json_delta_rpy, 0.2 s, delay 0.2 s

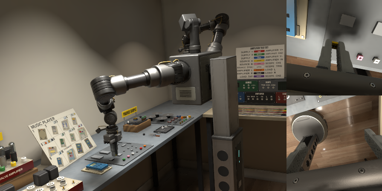R 305 -465 436, 0 0 -100, 0 -100 0, 110. L 391 412 52, 0 0 -100, 5 -100 0, 11. Base. Camera -643 1602 623, 55 -82 -16, -83 -55 -9

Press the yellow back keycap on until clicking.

{"left": {"position": {"x": 7.3, "y": 39.3, "z": -0.2}, "grip": 0.06}}
